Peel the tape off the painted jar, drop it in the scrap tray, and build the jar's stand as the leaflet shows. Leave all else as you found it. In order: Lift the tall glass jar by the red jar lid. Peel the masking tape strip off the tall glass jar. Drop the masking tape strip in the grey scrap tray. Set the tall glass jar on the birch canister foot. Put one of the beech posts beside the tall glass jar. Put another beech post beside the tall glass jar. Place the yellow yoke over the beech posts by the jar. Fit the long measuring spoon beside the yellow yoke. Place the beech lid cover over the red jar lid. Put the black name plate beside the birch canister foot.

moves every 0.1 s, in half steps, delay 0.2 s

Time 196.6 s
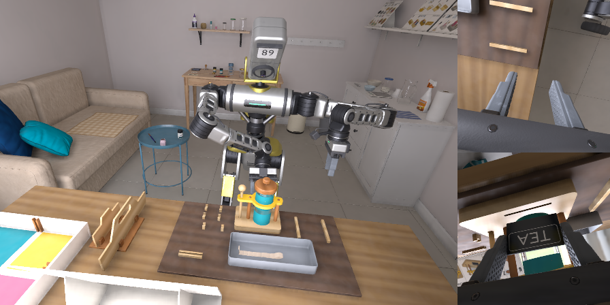C529 R541664448497567426600495492069e482594472 L600627448499600492517508598044e660586491

hold
R500500500
hold
R499504501
R500508503503500500500
R500508506
R500506506
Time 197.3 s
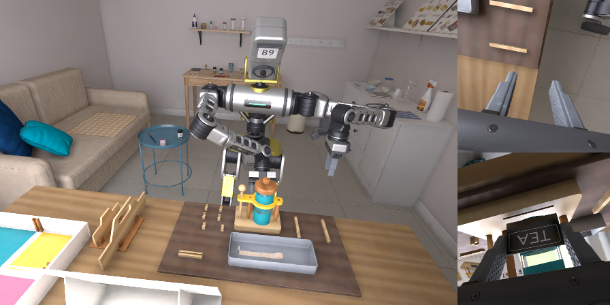C529 R541666447497567426600495492069e481595472 L600627448499600492517508598044e660586491

R497504506
R499502504
R497502503503500500500
R499504501507500501500
R500506500514500502500
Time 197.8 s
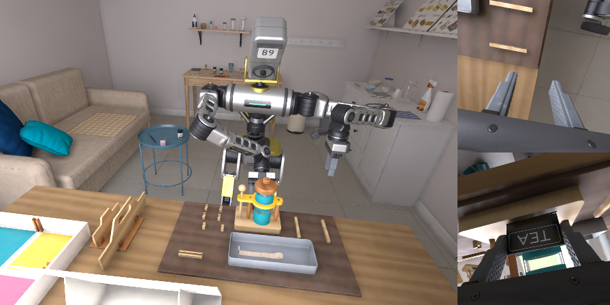C529 R541667448497568427600495492069e481595472 L600627448499600492517508598044e660586491

R501508499520502505500
R503510497521502503500
R501510496520500502500
R500510497517500502500
R500510497513500501500
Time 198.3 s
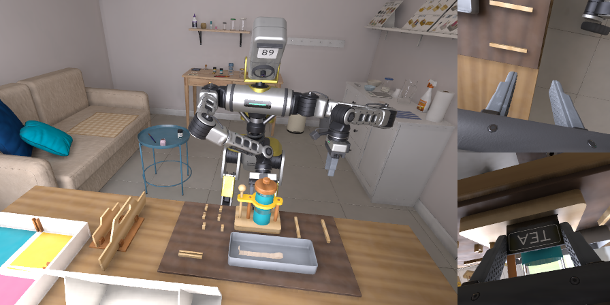C529 R541669447495576436600499490069e480594472 L600627448499600492517508598044e660586491

R501510499508500500500
R500508497
R500506497
hold
hold
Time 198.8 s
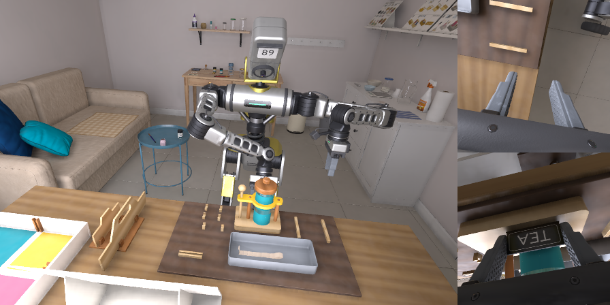C529 R541671446495583444600500490069e479595472 L600627448499600492517508598044e660586491

R500502500500500500517 L500500500500500500526
hold
R500500500
R500496503
R501482511
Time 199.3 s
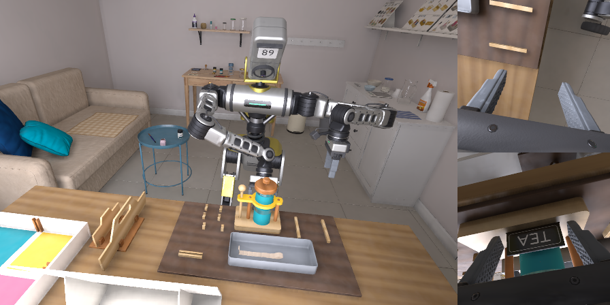C529 R541672446494583444600500490086e480595472 L600627448499600492517508598070e660586491

R501466520
R500446533
R498428541
R489414542
R483408539
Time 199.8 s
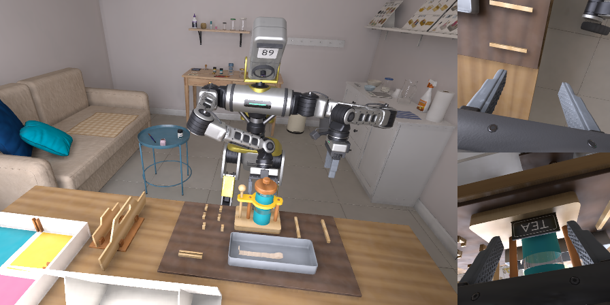C529 R541663452494583444600500490086e479591472 L600627448499600492517509598070e660586491

R480410536
R482418532
R486434525
R489452517
R493474510
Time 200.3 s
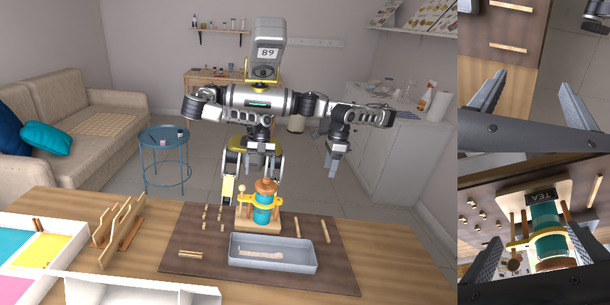C529 R537639462495583444600500490086e473577473 L600627448499600492517509598070e660586491

R499492504
hold
hold
hold
hold
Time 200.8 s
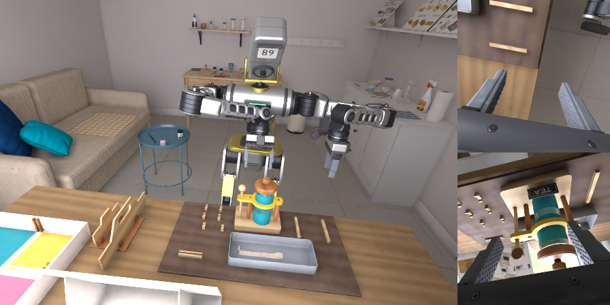C529 R536635463494583444600500490086e472573474 L600627448499600492517508598070e660586491

hold
hold
hold
hold
hold
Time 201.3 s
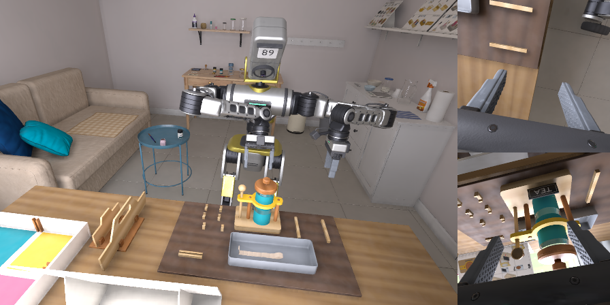C529 R536635463494583444600500490086e472573474 L600627448499600492517509598070e660586491

hold
hold
hold
hold
hold
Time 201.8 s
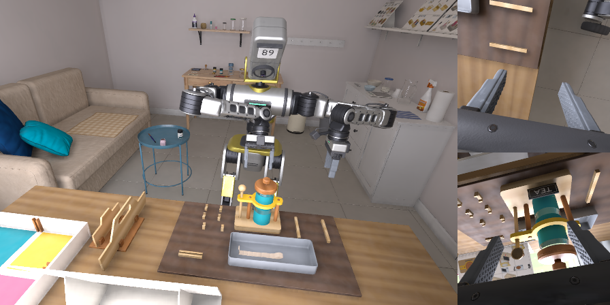C529 R536635463494583444600500490086e472573474 L600627448499600492517509598070e660586491

done
